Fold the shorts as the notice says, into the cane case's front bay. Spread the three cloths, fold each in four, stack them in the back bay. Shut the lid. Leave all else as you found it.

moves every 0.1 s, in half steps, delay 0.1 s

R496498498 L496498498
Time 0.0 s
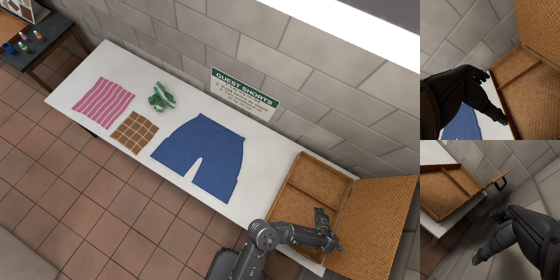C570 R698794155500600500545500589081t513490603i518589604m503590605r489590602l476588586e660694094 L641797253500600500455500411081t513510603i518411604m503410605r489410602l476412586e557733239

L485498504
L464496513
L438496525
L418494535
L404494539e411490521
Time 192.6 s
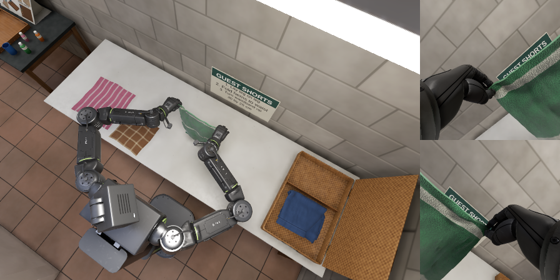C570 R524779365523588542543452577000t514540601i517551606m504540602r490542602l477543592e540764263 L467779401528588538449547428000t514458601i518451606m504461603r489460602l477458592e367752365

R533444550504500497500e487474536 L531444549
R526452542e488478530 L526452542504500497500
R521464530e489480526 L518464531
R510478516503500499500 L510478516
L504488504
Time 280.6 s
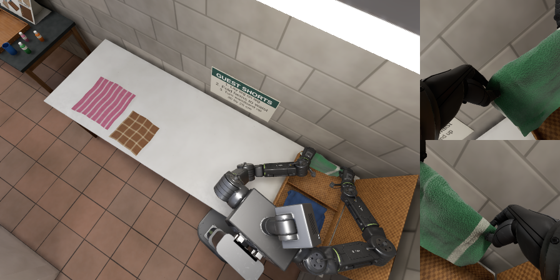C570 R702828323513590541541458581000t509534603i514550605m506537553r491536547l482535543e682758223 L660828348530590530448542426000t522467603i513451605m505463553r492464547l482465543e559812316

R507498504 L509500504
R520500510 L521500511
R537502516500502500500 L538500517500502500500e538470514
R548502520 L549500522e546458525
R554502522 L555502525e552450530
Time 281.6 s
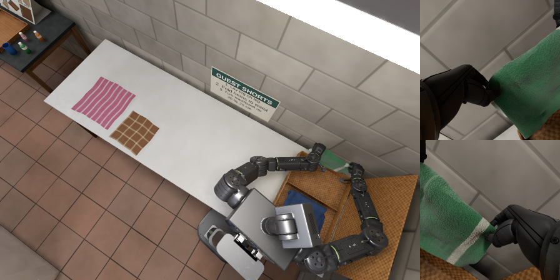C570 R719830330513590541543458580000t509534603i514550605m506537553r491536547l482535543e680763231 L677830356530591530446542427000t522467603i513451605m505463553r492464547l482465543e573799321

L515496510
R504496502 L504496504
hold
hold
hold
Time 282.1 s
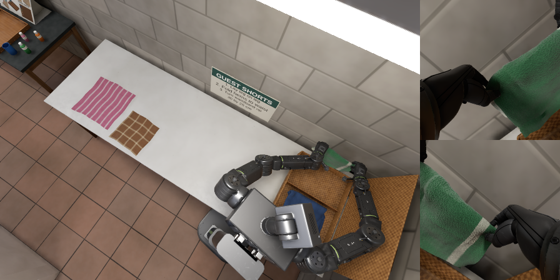C570 R722830331514590541543457580000t509534603i514550605m506537553r491536547l482535543e678765234 L681830357530591530447542427000t522467603i513451605m505463553r492464547l482465543e578793321

hold
hold
hold
R496498498
R496506498e496512507 L494506499e502506501
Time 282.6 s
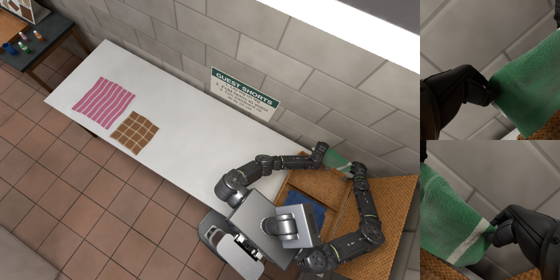C570 R722830331514590541543457580000t509534603i514550605m506537553r491536547l482535543e678765234 L681830357530591530447542427000t522467603i513451605m505463553r492464547l482465543e579793321

R496520498e496526507 L494520499e502520501
R496540498e496544507 L496540500e503538499
R498554499e496560507 L497554501e504548496
R498566499e495574506 L497566501e505554494
R498562499e495570506 L496564500e504556496
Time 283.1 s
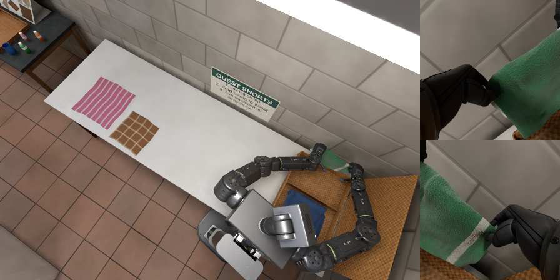C570 R722838331514590541543457580000t509534603i514550605m506537553r491536547l482535543e678771235 L681837357530590530446542427000t522467603i513451605m505463553r492464547l482465543e579799321

R496558500e496566504 L494560499e502554496
R494550499e497558505 L494550499e503552499
R494548499e497558505 L494548499e503550499
R496542498e500550504 L496544500e502548501
R498530499e501538503 L496532500e501542503
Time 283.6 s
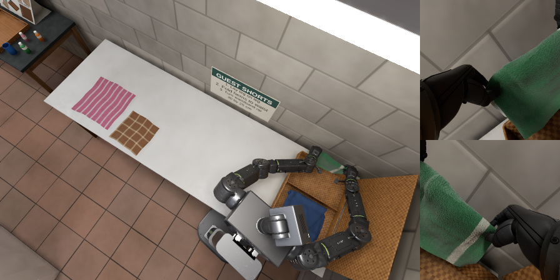C570 R722850331514590541543457580000t509534603i514550605m506537553r491536547l482535543e678785235 L681850357530590530447542427000t522467603i513451605m505463553r492464547l482465543e579811321

Re500518504
hold
hold
R495498497
hold
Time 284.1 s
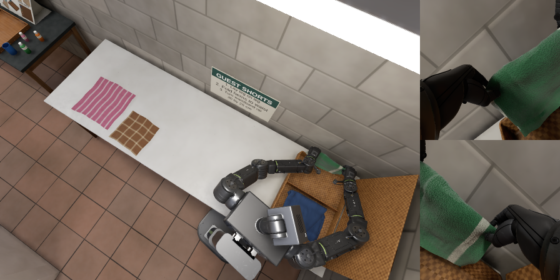C570 R722853331514590541543457580000t509534603i514550605m506537553r491536547l482535543e678788235 L681853357530590530447542427000t522467603i513451605m505463553r492464547l482465543e578816321

hold
hold
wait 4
R501508494 L501510494500502500500
R505520489 L505522489e514486494
R507534481 L506536483e518482491
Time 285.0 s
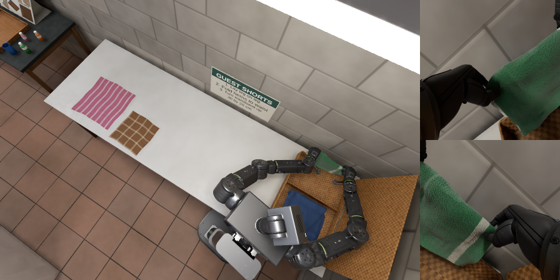C570 R722855331514590541543457580000t509534603i514550605m506537553r491536547l482535543e678789235 L681854357530591530446542427000t522467603i513451605m505463553r492464547l482465543e579816321

R504540478498500499500 L504542479e519484489
R498544472 L495546475e513494488
R488544470 L488544474e505500489
R481542466500500500500 L481540471e496508496
R478540464 L475540465e491510500
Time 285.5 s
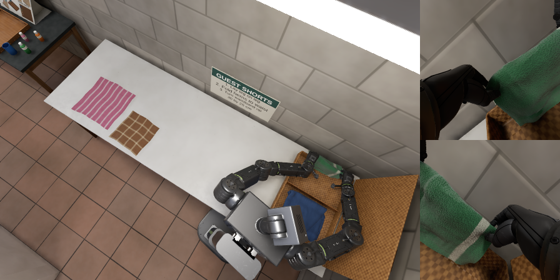C570 R723864326514591540543458580000t509534603i514550605m506537553r491536547l482535543e676798232 L681864352530590530446542427000t522467603i513451605m505463553r492464547l482465543e581815319

R474538462 L472540462e487512503
R474538458 L471540459e488510501
R471536459 L471538459e487516498
R472536457 L471538459e486520493
R471536459 L470538461e484524487
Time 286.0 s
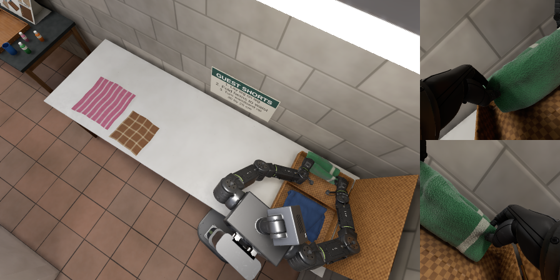C570 R718873317514591540543458580000t509534603i514550605m506537553r491536547l482535543e675805223 L676873344531590530446542427000t522467603i513451605m505463553r492464547l482465543e578818320

R473536460 L470538461e487522487
R470534461 L470536461
R471534459 L471534459
R470530456 L470530458
R470526456 L470526458
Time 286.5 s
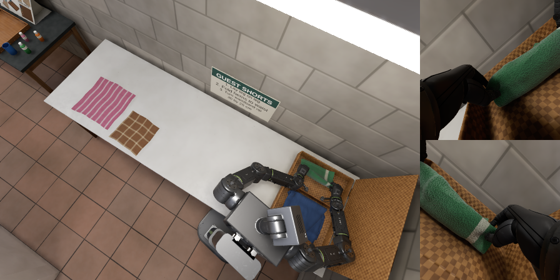C570 R712881308514591540543458580000t509534603i514550605m506537553r491536547l482535543e672812214 L671881335530590530446542427000t522467603i513451605m505463553r492464547l482465543e575823318

R470520454 L469522455
R470518454 L469520455
R473512460 L472514462
R479508470 L477508471
R487502482 L486504484
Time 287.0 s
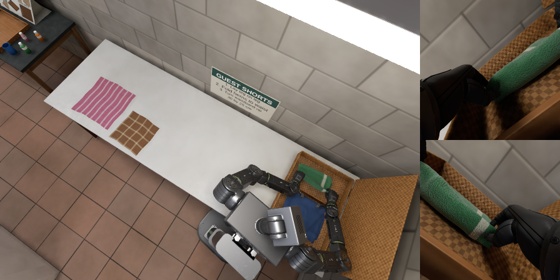C570 R706886299514591540543458580000t509534603i514550605m506537553r491536547l482535543e668816205 L665886326530590530446542427000t522467603i513451605m505463553r492464547l482465543e570828315

hold
L496500498
hold
hold
R496494498t507525487i505471484r500500501l500500501 L496496498t495474487i505527486
R495492497t505513494i502482492m500499502r501498502l501499503 L495492497t493486494i503516493m500500502r500500503l500500502
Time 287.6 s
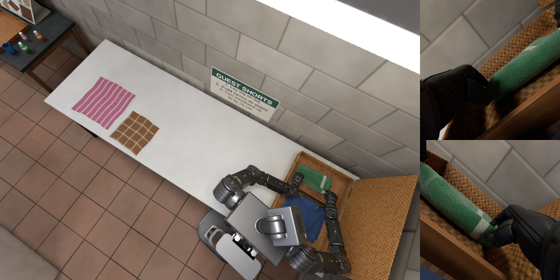C570 R705886298514591540543458580000t509534603i514550605m506537553r491536547l482535543e667816202 L664886324530591530446542427000t522467603i513451605m505463553r492464547l482465543e569829315

R496488496t504494501i500501499m499499506r500499504l501498506 L495490497t491506501i500497500m500501506r500502507l501502504
R496488496t504493502i500502500r500499505l500499503 L495488497l500501504
R497486496t505488502i500507500 L495486497t490512501i500492500r500501502
R496486500t504494501i500503500m500500502l500500501 L496486496t493506500i499496500m500500502r500500502l500500501
R494482499499500502500t503490500i499508500m500500502r500500502 L496482496498500499500t496510500i499492500m500500502l500500501
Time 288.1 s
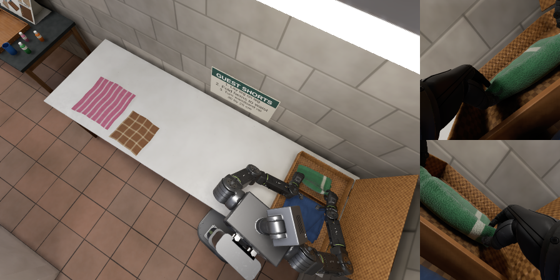C570 R705884297514591540543458580010t512523605i513555605m505536559r492534552l481534547e668814201 L663884324530591530446542427010t513477604i513444605m505464559r492466553l482466547e569829316

R494478499496500503500t500498500i499502500m500500502 L495480497497500501500t500503500i500498500m500500502l500500501e500492513
R494474499494500504500t499495500i500506500m500500502r500500502l500500501 L495476497494500504500t502506500i500494500m500500502r500500501l500500501
R496472498491500504500t499500500i500501500r500500502l500500501 L496472498493502505500t502501500i500498500m500500502r500500501l500500501
R497468501491500504500t499494500i500506500m500501501 L499468502490500506500t501506500i500493500
R500468500491500504500t500492500i500508500l501500501 L501466503490500506500t501507500i500493500l500501501
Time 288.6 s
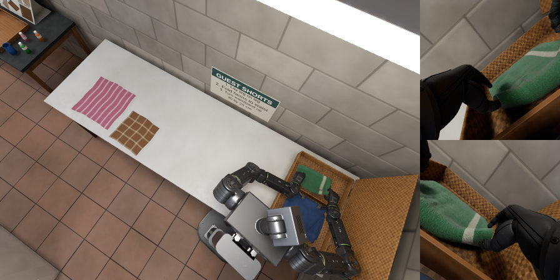C570 R704880297512592537544462581019t513517605i513561605m505536562r492534555l482533549e673807202 L663880323529592526445538426020t512484604i513438605m505464562r492466555l482466549e568828319

R500476500492500503500 L499476502
R500486500
hold
L497498501t500501500
L497498501
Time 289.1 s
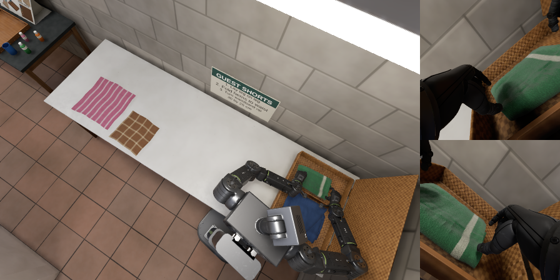C570 R705876297510594533545466583031t513510605i513569605m505537562r492534555l482533550e676800203 L663876323526594523444534425030t513490604i513431605m505464562r492466555l482467550e568827321

hold
R498490499e502490505 L497490501e504488500
R498474499e502476505 L497474501e504474500
R498456499e501458503 L498456499e502458501
R496440500e502446501 L496440498e502450501
R496436500e504440502 L496436498e501446503
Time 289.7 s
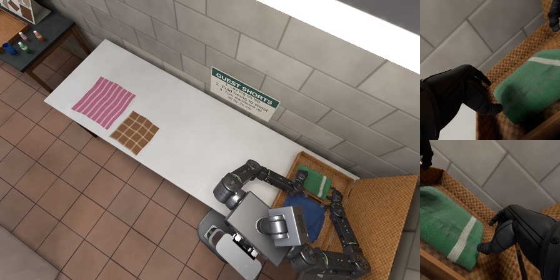C570 R705871297510594533545466583031t513509605i513569605m505537562r492534555l482533550e677796203 L663872323526594523444534425031t513491604i513431605m505464562r492466555l482467550e568823321

R496440500e501444503 L496440500e502446501
R497444501e501448503 L497446501e503446499
R497448501e498450504 L497450501e504448497
R497446501e501450503 L498448499e504448497
R497448501e501452503 L496448498e504448497
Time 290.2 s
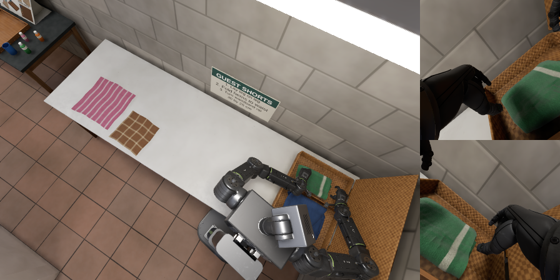C570 R705859297510594533545466583031t513509605i513569605m505537562r492534555l482533550e677783203 L663859324526594523444534425031t513491604i513431605m505464562r492466555l482467550e568812322

R496456498e498458504 L496456498e503450495
R496472498e496474504 L496472498e504462493
Re497490505
hold
L497498501
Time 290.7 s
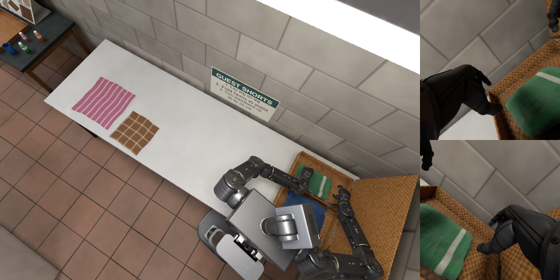C570 R704853297510594533545466583031t513509605i513569605m505537562r492534555l482533550e677776204 L663853323526594523444534425031t513491604i513431605m505464562r492466555l482467550e568802321

hold
hold
hold
B500501500
B499504500
R497498501 B498508500
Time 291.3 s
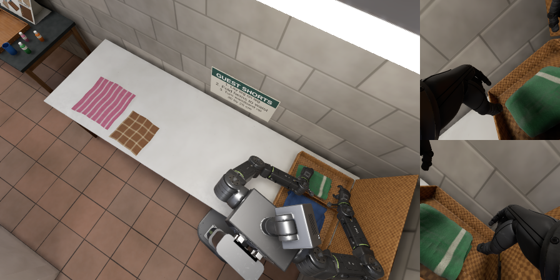C570 R704852297510594533545466583031t513509605i513569605m505537562r492534555l482533550e677776204 L663853323526594523444534425031t513491604i513431605m505464562r492466555l482467550e568803321

B497513501
B497516501
B496520501
B495523501
B495527502
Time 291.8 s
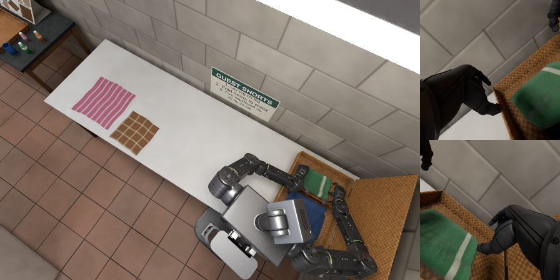C570 R697852301510594533545466583031t513509605i513569605m505537562r492534555l482533550e671775208 L655853328526594523444534424031t513491604i513431605m505464562r492466555l482467550e561803325

B494531502
B493534502
B492538502
B492541502
B491544502
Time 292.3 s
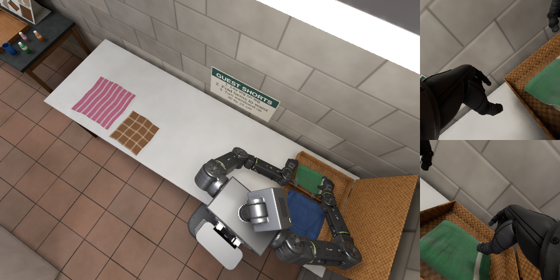C570 R681853311510594533544466583031t513509605i513569605m505537562r492534555l482533550e656776217 L639853337526594523445534424031t513491604i513431605m505464562r492466555l482467550e546803333

B491547503
B490550503
B489553503
B488556503
B488558503
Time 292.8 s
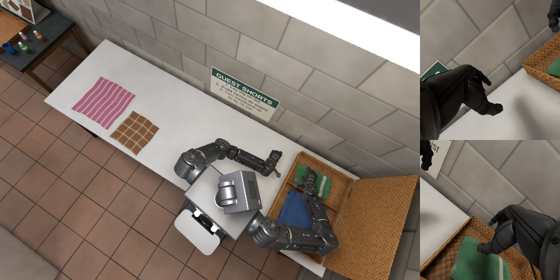C570 R657853326510594533543466584031t513509605i513569605m505537562r492534555l482533550e634776230 L615853351526594524445534423031t513491604i513431605m505464562r492466555l482467550e523803346

B488561504
B487563504
B487565504
B486567503
B486569504
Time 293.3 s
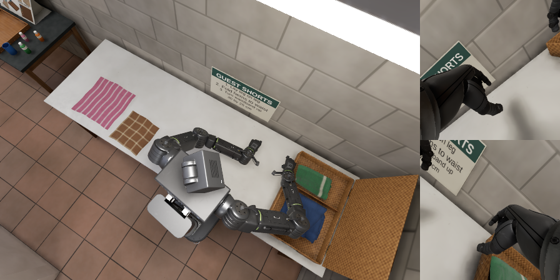C570 R627853344509594533542466584031t513509605i513569605m505537562r492534555l482533550e605776248 L584853369525594524447534423031t513491604i513431605m505464562r492466555l482467550e493803362

B485571504
L496498500 B485572504
B485573504
B485574504
B485576504
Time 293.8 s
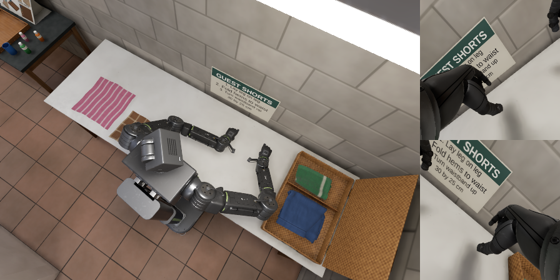C570 R592852364509594533541466585031t513509605i513569605m505537562r492534555l482533550e572776267 L549853388525594524448534422031t513491604i513431605m505464562r492466555l482467550e458803380

B485576504
B484577505
B484577505
B484577504
B484577504
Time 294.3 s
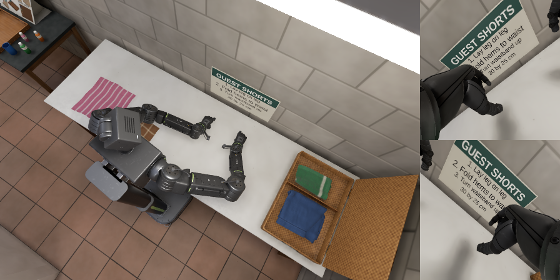C570 R554852385508594534539466585031t513509605i513569605m505537562r492534555l482533550e535776288 L510853409525594525449534421031t513491604i513431605m505464562r492466555l482467550e419803399

B484577504
B484577504
B485576504
B485575505
B485574505
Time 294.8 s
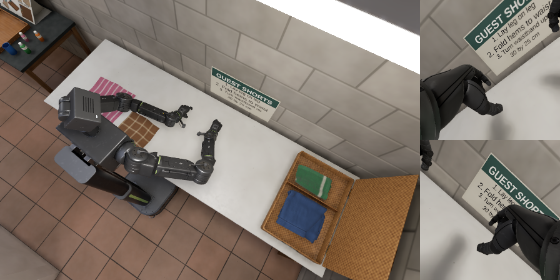C570 R515852405508594534538466586031t513509605i513569605m505537562r492534555l482533550e498776308 L472853428524594525450534420031t513491604i513431605m505464562r492466555l482467550e381803417

B485573504
B485572503
B485570504
B486568504
B487567504
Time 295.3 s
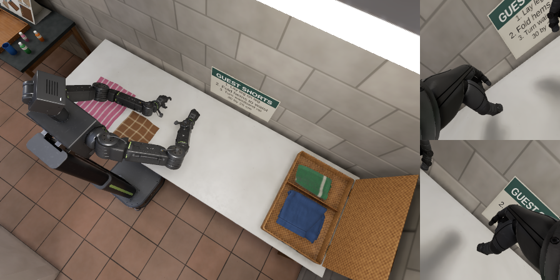C570 R480853423507594534537466586031t513509605i513569605m505537562r492534555l482533550e463775326 L436853445524594526451534420031t513491604i513431605m505464562r492466555l482467550e344803434

B487565504
B487562504
B488560503
B488557503
B489555503
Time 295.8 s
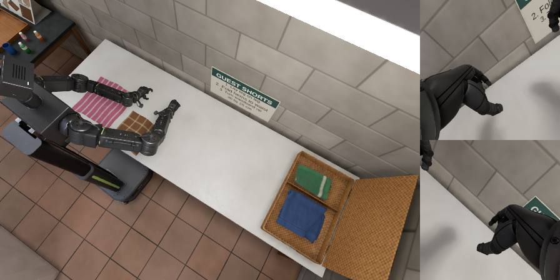C570 R447853439507594534536466587031t513509605i513569605m505537562r492534555l482533550e432776342 L403853461524594526452534419031t513491604i513431605m505464562r492466555l482467550e312803448

B489552503
B490549502
B491546502
B492543503
B492540502
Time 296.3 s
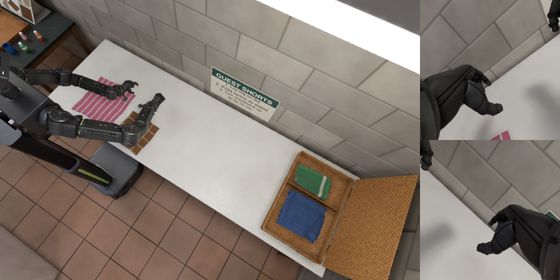C570 R422852452507594534535466587031t513509605i513569605m505537562r492534555l482533550e407776354 L377853473523594526453534418031t513491604i513431605m505464562r492466555l482467550e286803459

B492537502
B493533502
B494529502
B495525502
B496522501
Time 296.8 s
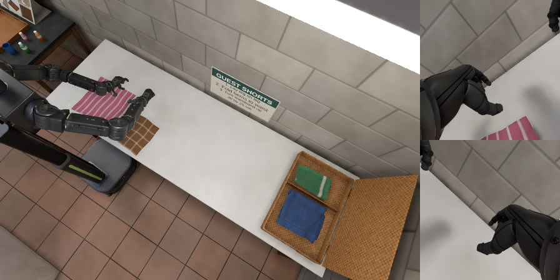C570 R405853459506594534534466588031t513509605i513569605m505537562r492534555l482533550e390776363 L361853481523594526454534418031t513491604i513431605m505464562r492466555l482467550e268803466

B496519501
B497515501
B498511501
B499507500
hold
